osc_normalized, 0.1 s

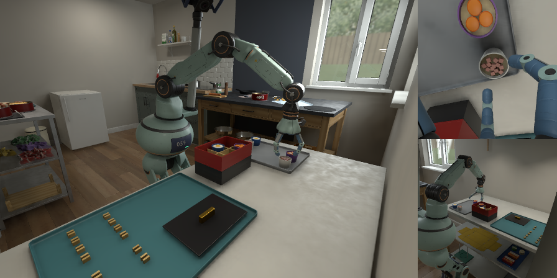R 569 152 857, -4 4 -100, 68 -73 -5, 114, tips 0 -111 126, 36 21 146, -36 21 147. Base. Camera 882 -679 1194, -64 69 -33, 73 68 0

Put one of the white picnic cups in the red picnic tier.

[0.002, 0.006, -0.019, 0.000, 0.000, -0.006, -0.60, 0.000, 0.000, 0.000, 0.000, 0.000, 0.000, 0.000, 0.000, 0.000, 0.000, 0.000, 0.000]
